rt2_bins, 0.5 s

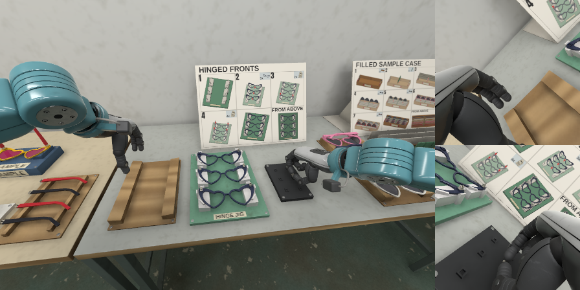R 521 -303 25, 19 12 -98, 98 9 20, 0, tips 18 35 106, 19 55 107, 7 44 66. L 593 129 113, -1 0 -100, -99 17 1, 71, tips 15 -4 124, 21 -90 126, 4 -90 126. Base. Camera 228 -18 394, 79 -16 -60, -20 -98 0

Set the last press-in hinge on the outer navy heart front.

0 123 124 129 194 131 96 255 128 128 128 128 128 128 128 128 128 128 128 128 128 128 128 67 128 128 128 128 128 128 128 128 128 128 128 128
